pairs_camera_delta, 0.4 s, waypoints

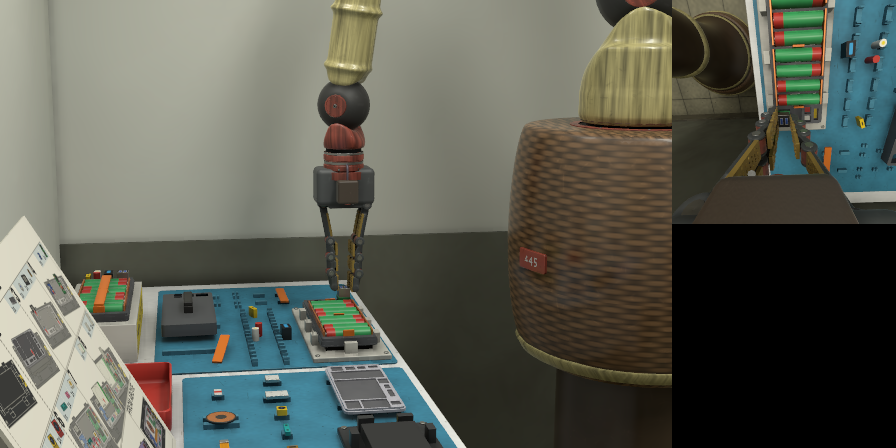R 12 86 1604, 0 98 18, -99 3 -15, 17. Base. Camera 1270, 0 -98 -18

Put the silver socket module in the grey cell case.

position x=+0 y=+6 z=+1 grip=-4 | base forward=+0 left=+0 turn_left=+0.0
